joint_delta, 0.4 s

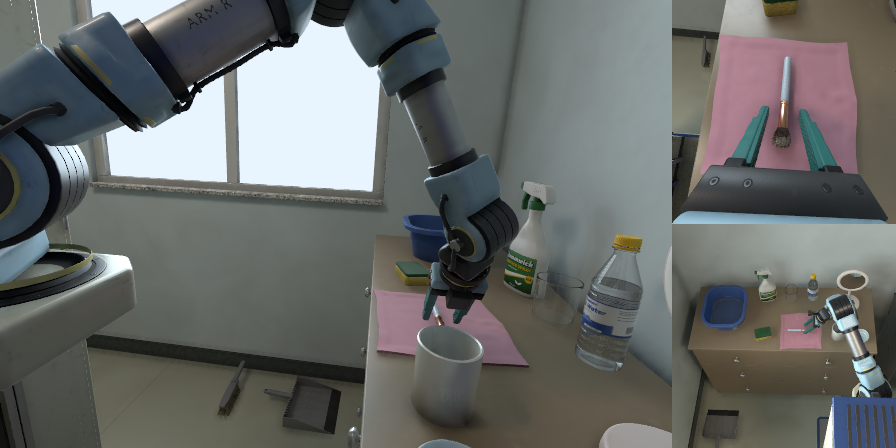R joints 58 48 -16 107 80 44 44, 478 -611 34, 57 0 -82, 0 -100 -1, 44. Torso joints 671. Camera -91 -477 328, 97 12 -23, 14 -99 4

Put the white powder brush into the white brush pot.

R501509504499509492489500
